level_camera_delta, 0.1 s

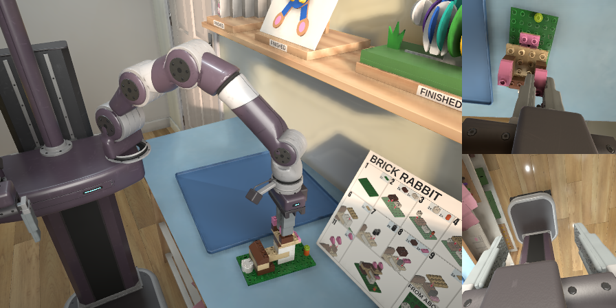R -463 482 486, 0 100 0, -90 0 -43, 94. L 103 597 622, 0 100 0, 31 0 -95, 14. Base. Camera 742, -2 52 85, 100 5 0

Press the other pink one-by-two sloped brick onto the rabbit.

R500500500500500500500 L500505500499500501486 B500500500
